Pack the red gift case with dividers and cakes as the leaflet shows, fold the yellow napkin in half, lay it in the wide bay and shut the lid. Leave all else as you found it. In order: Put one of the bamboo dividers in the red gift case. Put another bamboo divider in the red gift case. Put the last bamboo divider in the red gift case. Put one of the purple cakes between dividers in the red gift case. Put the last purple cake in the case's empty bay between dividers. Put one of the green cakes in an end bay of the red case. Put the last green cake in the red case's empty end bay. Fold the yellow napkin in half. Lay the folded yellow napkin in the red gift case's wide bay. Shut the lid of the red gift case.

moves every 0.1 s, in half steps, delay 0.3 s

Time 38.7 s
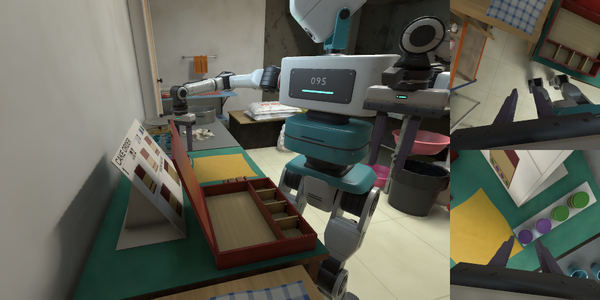C522 R447603501500600500412500548057e501529552 L589561364500600500432500573040e651515327

R500504500
R500522500
R500538500
R500544500
R500540500
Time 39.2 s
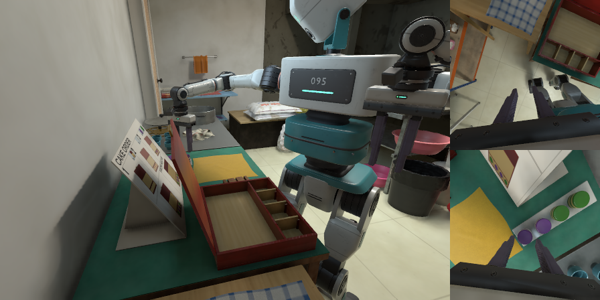C522 R447604501500600500412500548057e501529552 L589561364500600500432500573040e651515327

R500522500
R500506500
hold
R500500500500500500479
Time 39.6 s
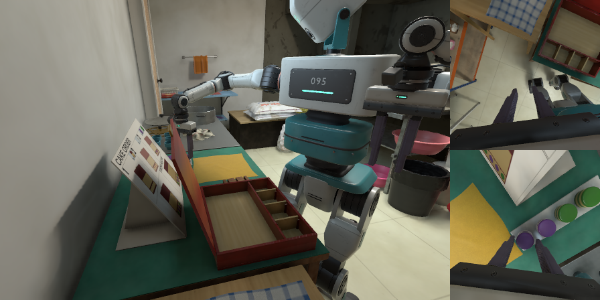C522 R447613501500600500412500548057e500528551 L589561364500600500432500573040e651515327

hold
hold
hold
hold
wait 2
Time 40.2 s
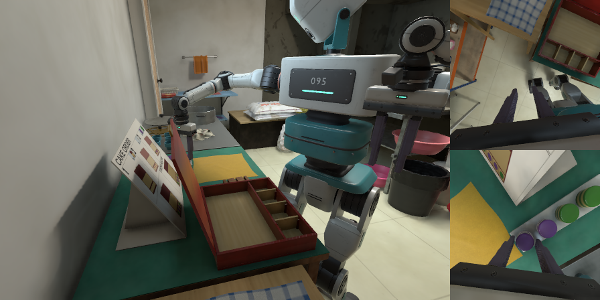C522 R447613501500600500412500548045e500528551 L589561364500600500432500573040e651515327

hold
hold
R500470500500500500496
R503440496
